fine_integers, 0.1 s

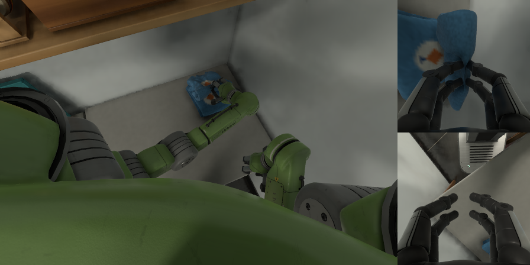R 215 -181 965, -1 0 -100, 0 100 0, 19, tips 18 -18 146, 18 18 147, -18 18 146, -18 -18 146. L 582 25 933, 63 52 -57, 44 36 82, 0, tips 19 9 147, 18 -7 146, -18 -7 146, -18 9 146. Base. Camera 85 10 1599, 34 7 -94, 20 -98 0
21499,-18111,96507,-47,-31360,-39,1947,1818,-1754,14643,1842,1793,14650,-1842,1774,14646,-1842,-1808,14631,58159,2493,93343,10552,22420,11754,14,1917,930,14697,1842,-684,14605,-1842,-697,14634,-1842,938,14645,0,0,0

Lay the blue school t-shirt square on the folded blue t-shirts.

21502,-18091,96510,-46,-31364,-41,1925,1817,-1763,14642,1842,1825,14644,-1842,1791,14645,-1842,-1741,14623,57885,2146,92682,10564,22421,11740,0,1857,-1779,13116,1842,2795,12219,-1842,2830,12274,-1842,-2675,12289,0,-6,-6
